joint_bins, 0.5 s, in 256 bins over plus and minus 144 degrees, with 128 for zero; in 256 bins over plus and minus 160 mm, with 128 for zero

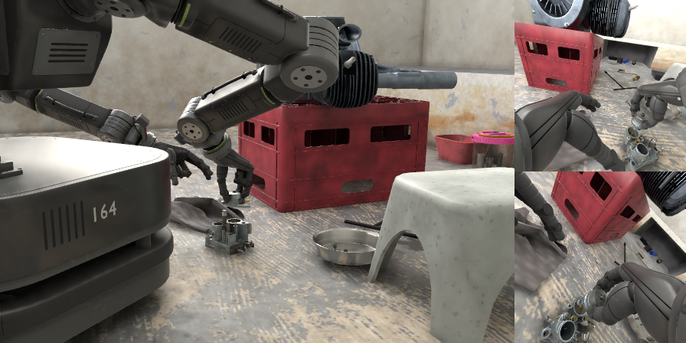R joints 66 42 -110 116 19 -80 114, 441 -157 108, 0 0 -100, 94 -33 0, 21, tips 12 22 104, 20 55 105, 5 56 105, -8 36 47, -18 35 43. L joints 54 36 -97 102 5 -20 118, 444 -45 136, -15 -73 -67, -98 21 -1, 81, tips 13 11 103, 20 -89 104, 5 -90 105, -8 -34 55, -18 -33 50. Torso joints 59. Camera -521 -758 409, 85 48 -21, 49 -87 0

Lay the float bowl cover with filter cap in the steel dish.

130 135 127 128 128 133 126 20 128 128 128 128 128 128 128 128 128 128 129 128 128 128 128 128 128 128 128 128 128 128 255 128 128 128 128 128 128 128 128 128 128 128 128 128 128 128 128
